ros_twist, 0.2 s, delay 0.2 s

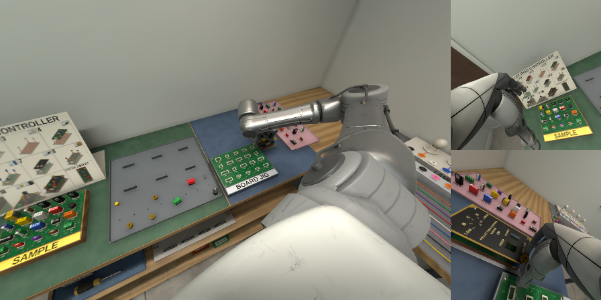R 440 -559 59, 0 -1 -100, -40 -92 1, 14, tips 16 29 122, 18 71 123, 7 48 70, -11 45 63. L 579 345 417, 0 0 -100, -100 0 0, 104, tips 9 10 133, 25 -112 135, 6 -113 135, -11 -113 131. Base. Head -39 48. Camera 116 -50 636, 51 -42 -75, -63 -77 0

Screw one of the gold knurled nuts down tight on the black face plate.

right_twist: {linear: {x: 0.000, y: 0.000, z: 0.001}, angular: {x: 0.00, y: 0.01, z: 2.02}}
right_gripper: {position: 0.014}
right_thumb: {thumb_x: 0.000, thumb_y: 0.000, thumb_z: 0.000}
right_index: {index_x: 0.000, index_y: 0.000, index_z: 0.000}
right_middle: {middle_x: 0.000, middle_y: 0.003, middle_z: 0.008}
right_ring: {ring_x: 0.000, ring_y: 0.001, ring_z: 0.006}
left_twist: {linear: {x: -0.003, y: 0.000, z: 0.001}, angular: {x: 0.00, y: 0.00, z: 0.00}}
left_gripper: {position: 0.104}
left_thumb: {thumb_x: 0.000, thumb_y: 0.000, thumb_z: 0.000}
left_index: {index_x: 0.000, index_y: 0.000, index_z: 0.000}
left_middle: {middle_x: 0.000, middle_y: 0.000, middle_z: 0.000}
left_ring: {ring_x: 0.000, ring_y: 0.000, ring_z: 0.000}
cmd_vel: {linear: {x: 0.000, y: 0.000}, angular: {z: 0.00}}
head: {pan: 0.00, tilt: 0.00}
